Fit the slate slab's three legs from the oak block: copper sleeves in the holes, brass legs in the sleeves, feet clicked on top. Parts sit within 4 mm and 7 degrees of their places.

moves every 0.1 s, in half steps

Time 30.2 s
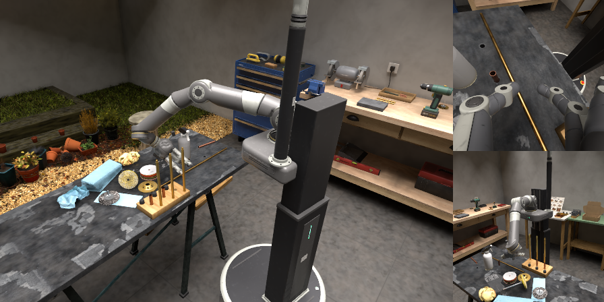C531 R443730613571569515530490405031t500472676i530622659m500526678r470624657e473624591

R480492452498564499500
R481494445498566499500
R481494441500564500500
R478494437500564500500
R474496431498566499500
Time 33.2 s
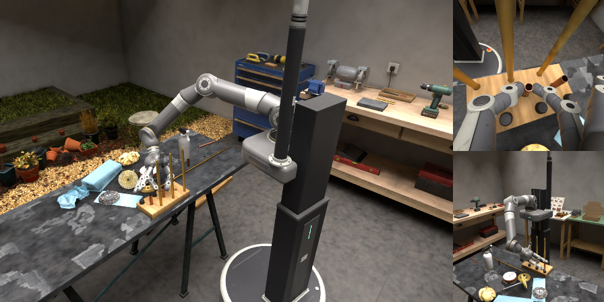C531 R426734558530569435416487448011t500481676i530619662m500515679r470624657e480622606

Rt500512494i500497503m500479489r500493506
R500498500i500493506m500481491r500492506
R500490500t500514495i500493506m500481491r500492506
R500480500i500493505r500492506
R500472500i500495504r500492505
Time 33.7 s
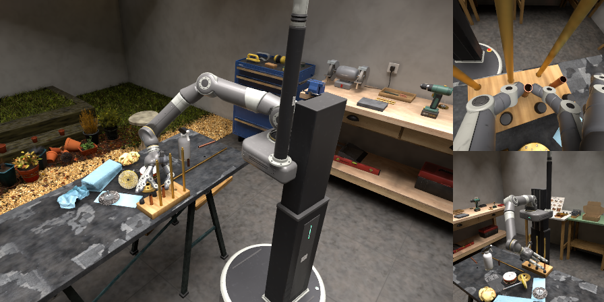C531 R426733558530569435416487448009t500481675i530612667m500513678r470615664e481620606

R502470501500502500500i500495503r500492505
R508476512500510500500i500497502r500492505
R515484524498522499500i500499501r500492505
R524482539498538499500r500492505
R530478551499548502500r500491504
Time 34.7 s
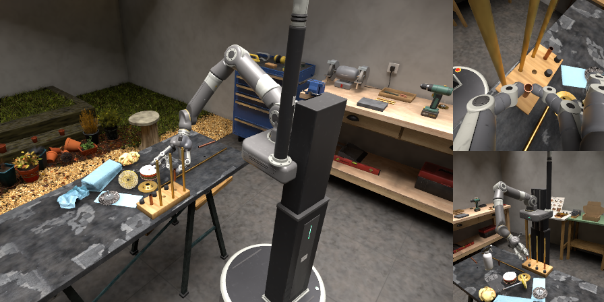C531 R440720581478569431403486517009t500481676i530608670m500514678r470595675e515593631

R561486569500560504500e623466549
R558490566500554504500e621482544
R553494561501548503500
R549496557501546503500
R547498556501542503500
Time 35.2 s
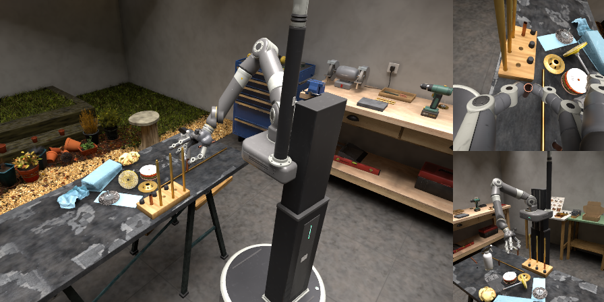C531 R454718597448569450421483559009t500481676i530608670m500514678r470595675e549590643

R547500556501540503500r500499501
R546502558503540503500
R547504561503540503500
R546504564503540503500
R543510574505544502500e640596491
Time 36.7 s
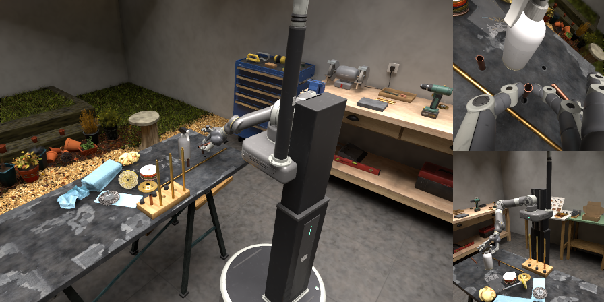C531 R468733662432566531511468594009t500481676i530608670m500514678r470594676e608654644

R493504506502502501500
hold
hold
R507508499503500497500
R516514498506502496500
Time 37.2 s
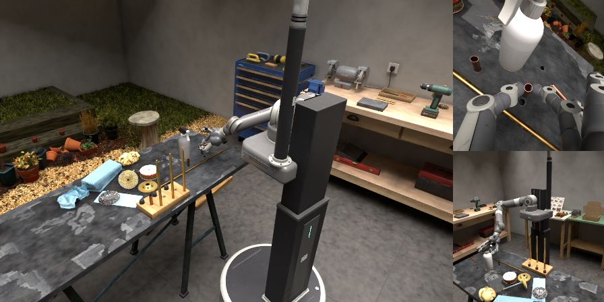C531 R468735663433566533513466593009t500481676i530608670m500513678r470594676e607655644

R519518497
R514520498
R507516499e508514493
R503510499e504510495
R501506498e501506498
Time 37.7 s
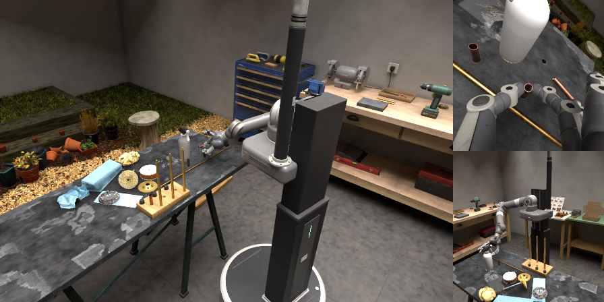C531 R471739663433566535514465593009t500481676i530608670m500513678r470594676e609659642

Re498504499
R500502496
R499500493
R500502496498500499500
R499504502496500500500
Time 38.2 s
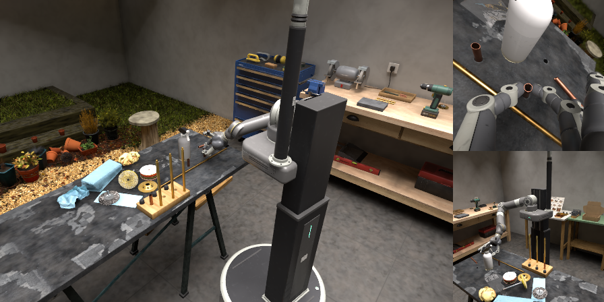C531 R471740662434566535514465593009t500481676i530608670m500513678r470594676e609660642

R500504509486500502500
R504504515477498503500
R503502517474498504500
R502502516477500503500
R501504513481500503500
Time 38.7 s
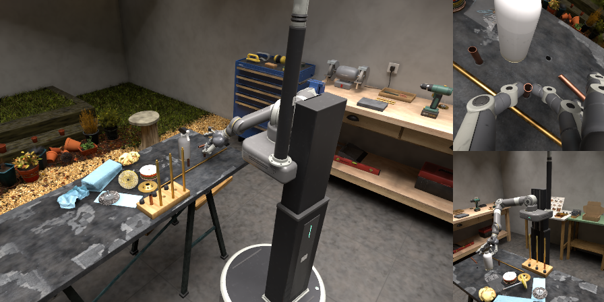C531 R471741665432570522514483598009t500481676i530608670m500513678r470594676e606647646

R500504509488500501500
R502502505493500501500
hold
hold
hold
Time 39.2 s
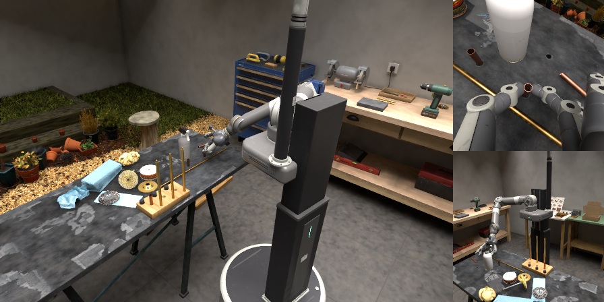C531 R471742666431570517514490598009t500481676i530608670m500513678r470594676e604643647

R499508502498500499500e497504501
R500514504496500500500
R501516503
R500514500t500510496m500486494
R500510500t500504499m500495499
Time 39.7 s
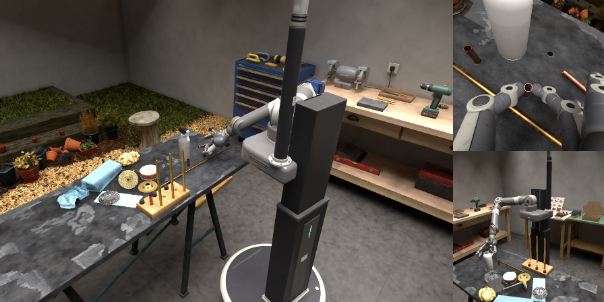C531 R471744667431571516514492599009t500481676i530608670m500513678r470594676e603644648

Rt500499500m500501500
Rt500498500m500502500
Rt500496500m500503500
Rt500495500m500503500
Rt500493500i500508494m500507500r500515492
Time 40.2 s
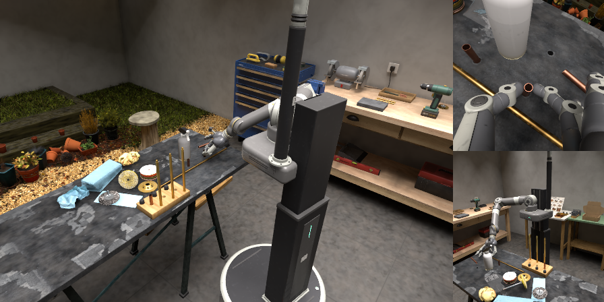C531 R471745667431571516514492599016t500478676i530608670m500517678r470594676e603645648

Rt500496500i500512491r500520489
Rt500498500i500512490r500522486
Ri500509493r500517488
R501496498i500506494r500511491
R503478497i500505496r500507494
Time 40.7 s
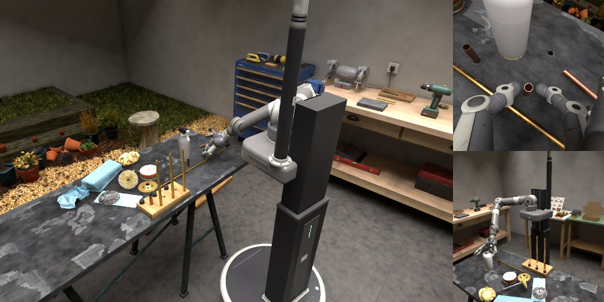C531 R471745667431571516514492599026t500474676i530622660m500523678r470621660e603644648

R509462495t500498500m500503500r500504497
R520466476500496500500
R529478450500492500500e536486483
R533482423500488500500
R528478405499484502500
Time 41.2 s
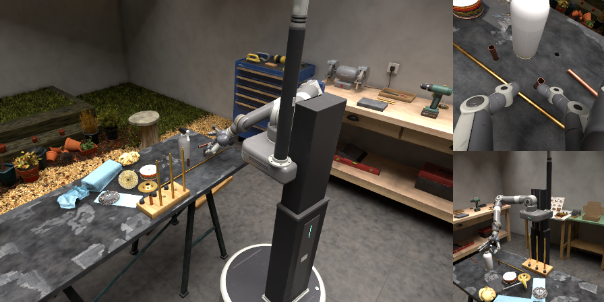C531 R477738659430571514510491599030t500472676i530625657m500526678r470625657e611638644

R509476397499478502500
R489476394500472500500
R468478396500468500500e456460524
R456480399500464500500e426458532
R445482403500460500500e399448538
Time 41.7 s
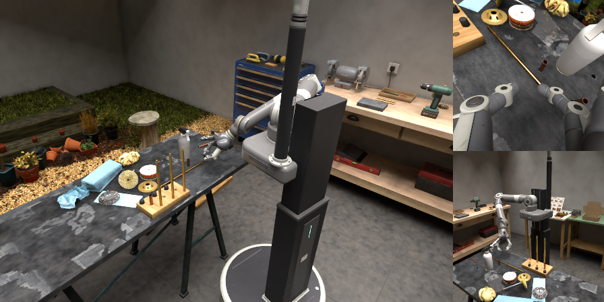C531 R473731627429570494483490598030t500472676i530625657m500526678r470625657e605631647

R438484408500458500500e382438537
R437486417498458499500e362428528
R438488424498458499500e353422515
R439488431499458502500
R442490439501460503500
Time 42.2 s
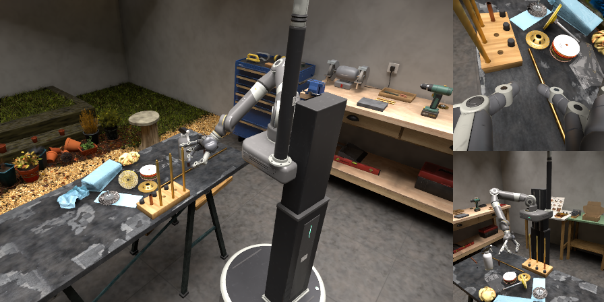C531 R458728606435570470450490586031t500472676i530625657m500526678r470625657e568612653

R443492441502462501500e350430467
R442494439500458500500e362452462
R441496436500454500500e370470457
R437496434500450500500e380488455
R434498428500446500500e380504450
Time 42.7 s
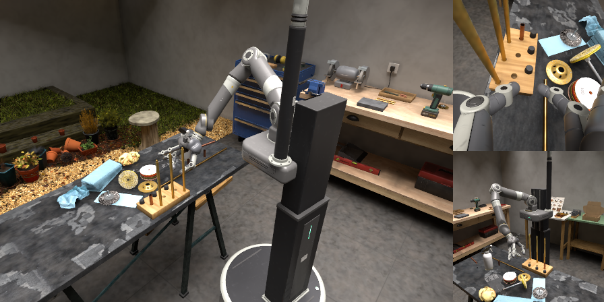C531 R440726586455569444417489554031t500472676i530625657m500526678r470625657e530601643

R433500426500442500500
R433502424500440500500
R437502425501440503500
R443504426501440503500
R448506430500442500500
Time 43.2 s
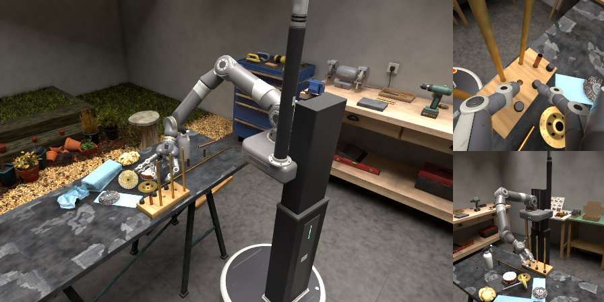C531 R423726566491569428401488500031t500472676i530625657m500526678r470625657e498608625

R451508429500442500500
R456508432500446500500
R465508440500452500500
R474506455499462502500
R484504468499474502500
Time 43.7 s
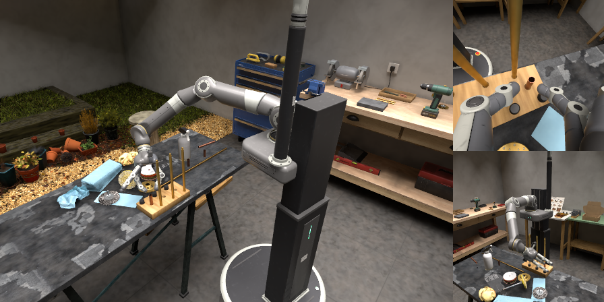C531 R413729549526569432412487454031t500472676i530625657m500526678r470625657e477626602

R490502482500484500500
hold
R498500499
R500500500
hold
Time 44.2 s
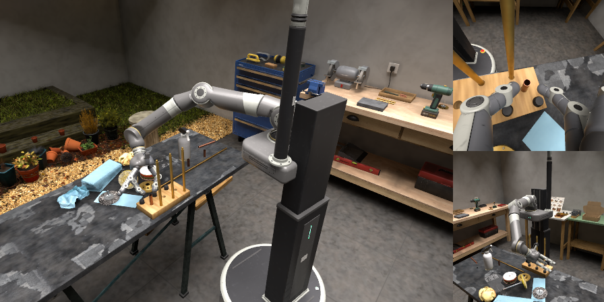C531 R412729547531569434416487447031t500472676i530625657m500526678r470625657e475630597

R501502498t500501500m500498500
R504508495t500505499i500499501m500492498r500499501
R509514491t500501500i500500499m500498500r500500499
R509516489t500506498i500498501m500491497r500498501
R507516490t500502500i500501499m500500501r500501499
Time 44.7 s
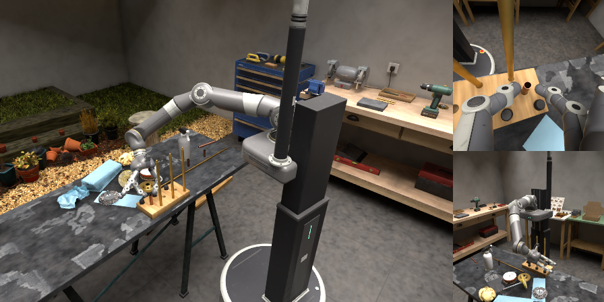C531 R413732545531569434416488448023t500475676i530621660m500521677r470621660e475631597

R506514492t500504499i500502498m500495499r500502498
R504510495t500500501i500505495m500503502r500505495
R501504498i500505496m500502501r500505496
Ri500503497
hold
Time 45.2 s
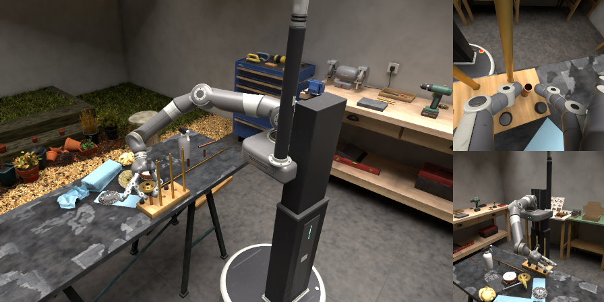C531 R414734544530569434416487448021t500476676i530621660m500521678r470622660e475632596

Rt500505500i500504497m500495500r500503497
hold
Rt500505500m500495500
Rt500505500m500495500
Rt500501500m500498500
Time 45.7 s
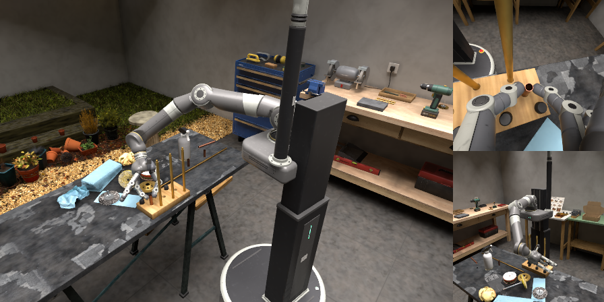C531 R414734544530569434416487448012t500481676i530624657m500517679r470621660e475632596

Rt500504498i500499501m500492497r500502498
Rt500509496i500493506m500485493r500499501
Rt500513494m500479490r500495504
R500494500i500492506m500481491r500493506
R500486500t500513495i500492506m500481492r500492506
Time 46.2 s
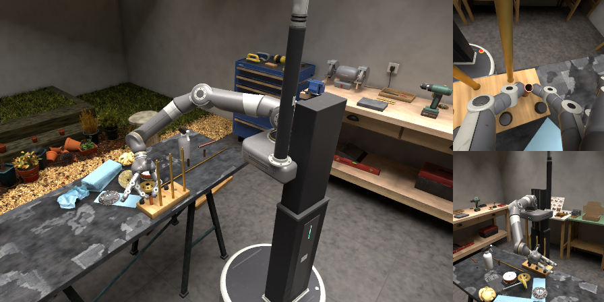C531 R414734544530569434416488448009t500482675i530619662m500515677r470618663e475631596

R500476500i500492506r500493505
R500472500i500492505r500495504
R506470507500502500500i500492505
R512470523498506499500i500492505
R520466544498512499500i500492505
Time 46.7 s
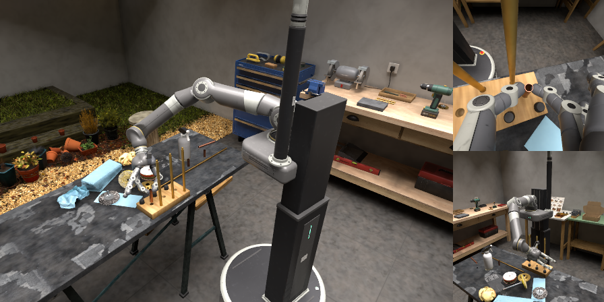C531 R415726546529569434415487450009t500482675i530606671m500515677r470608670e477624600

R530458564500516500500i500492505r500499500
R539452575499518502500
R543450581499520502500i500497501r500497501
R543452585498520499500r500494503
R545454586498520499500r500493504
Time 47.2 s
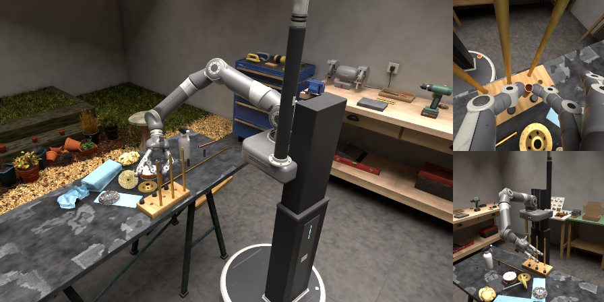C531 R425714566516569429407486466009t500482675i530598675m500515677r470605671e492606617

R546456587499520502500i500497501r500492504
R548458588499520502500
R546462587499520502500
R546464589497522501500r500496501
R546466589497522501500
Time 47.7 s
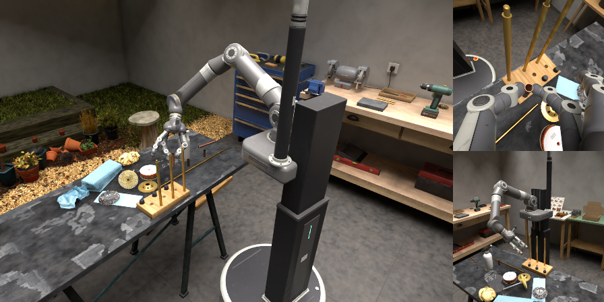C531 R436704588501569427403484484009t500482675i530595676m500515677r470597675e513592629

R547468591499522502500
R547472591499522502500
R544476592499522502500
R543478594499524502500
R542482596499526502500
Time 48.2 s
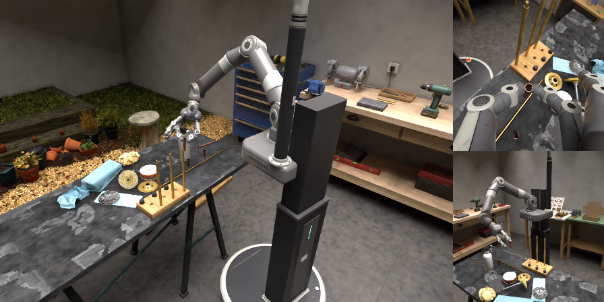C531 R450695616481568429402481508009t500482675i530595676m500515677r470594676e533585635

R540486597501526503500
R537492598501526503500
R534500599500526504500
R530508599500528504500
R523516600503530503500
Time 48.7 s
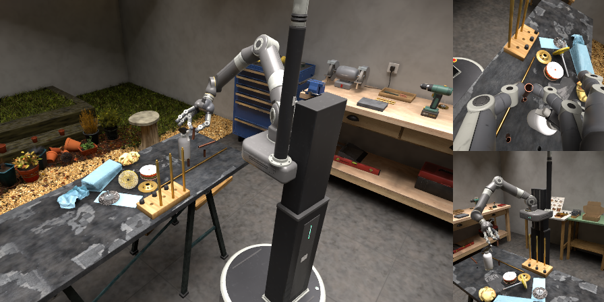C531 R459694640463567436407478530009t500482675i530595676m500515677r470594676e547585640

R514526596503532503500
R505538592502532505500
R495552588504534506500
R482564578505534504500
R471572564505534504500
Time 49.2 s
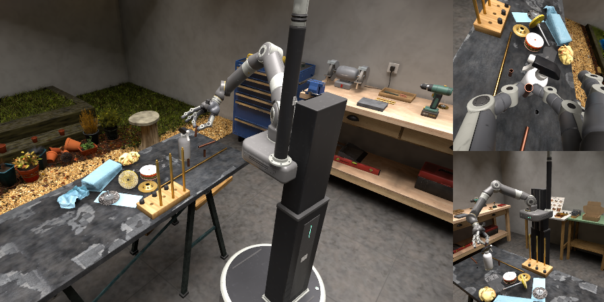C531 R459706668442567454423474558009t500482675i530595676m500515677r470594676e553596647

R463578553505534504500
R456582544505534504500
R454582534506530505500
R454576523507528503500
R460562515505524502500
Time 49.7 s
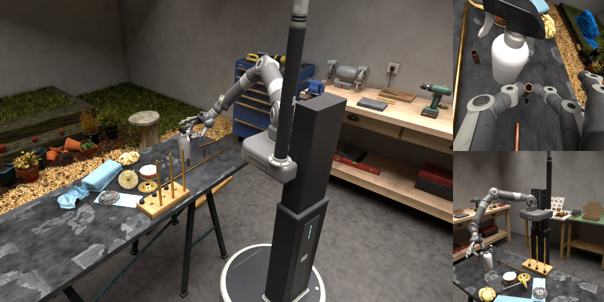C531 R448727681429566474443469576009t500482675i530595676m500515677r470594676e551613652

R470542508504516502500
R481524503504510502500
R489510500
hold
hold
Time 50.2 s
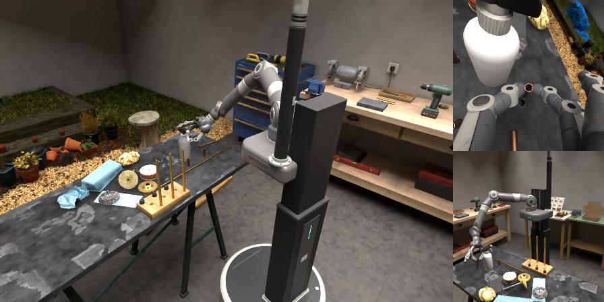C531 R443734682427565481450467580009t500482675i530595676m500515677r470594676e550619653

hold
R509506504506502501500
R516514507511502500500
R518520508
R514520508502500501500
